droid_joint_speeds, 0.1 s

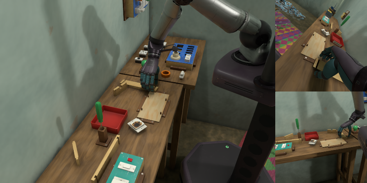R joints -45 59 -40 103 -98 -77 32, 420 213 31, -12 4 -99, -29 95 7, 57, tips 15 11 124, 21 83 126, 4 83 125, -13 84 122, -28 85 109. Torso joints 703. Camera -138 954 682, 54 -60 -60, -75 -66 -2

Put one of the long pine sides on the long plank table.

[-0.03, 0.03, -0.03, 0.01, 0.04, -0.02, -0.02, 0.40, 0.000, 0.000, 0.000, 0.000, 0.000, 0.000, 0.000, 0.000, 0.000, 0.000, 0.000, 0.000, 0.000, 0.000, 0.000, 0.000]
